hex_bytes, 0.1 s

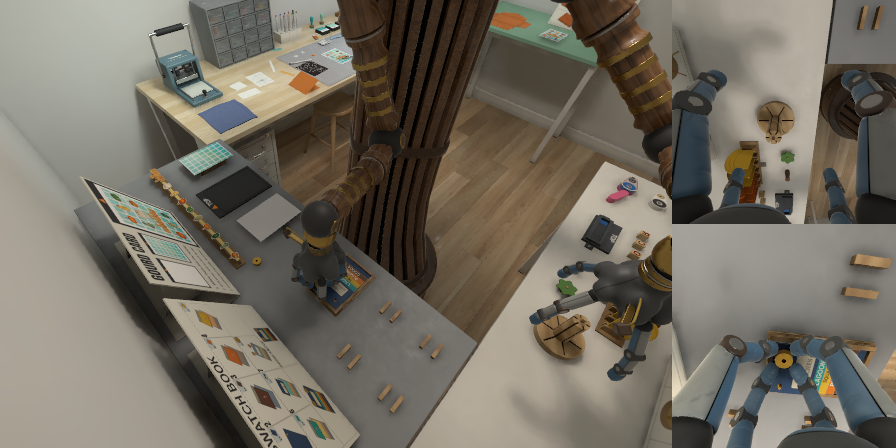R -22 818 441, -1 100 0, 99 1 13, 31, tips 0 -25 179, 25 0 179, 0 26 179, -25 0 179. L 556 646 272, 0 100 0, -100 0 -1, 195, tips 0 110 179, 110 0 179, 0 -110 179, -110 0 179. Base. Camera 859, 2 78 62, 100 -3 0

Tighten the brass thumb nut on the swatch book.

8038048017EF81370FE5480081080180080080080083A802800800800800800800800800800000800800800800800800800800800800800800800800800
